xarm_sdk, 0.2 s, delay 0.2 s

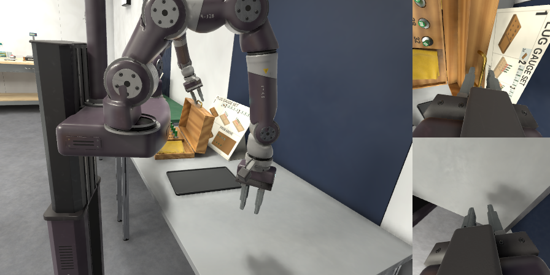R 379 -218 156, -1 0 -100, 87 -50 -1, 29. L 327 654 260, 43 6 -90, 89 14 43, 30. Base. Camera 136 -800 562, 16 93 -34, 99 -14 9
right.set_servo_cartesian([379.0, -218.4, 156.0, -179.7, 0.2, 60.1])
right.set_gripper_position(266)
left.set_servo_cartesian([326.7, 653.7, 260.1, 154.2, 0.4, 99.1])
left.set_gripper_position(269)
base.move(0.0, 0.0, 0.0)

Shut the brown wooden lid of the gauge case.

right.set_servo_cartesian([378.2, -219.2, 156.1, -179.7, 0.2, 60.1])
left.set_servo_cartesian([331.9, 653.5, 248.9, 154.1, 0.2, 99.1])
base.move(0.1, -0.1, 0.0)
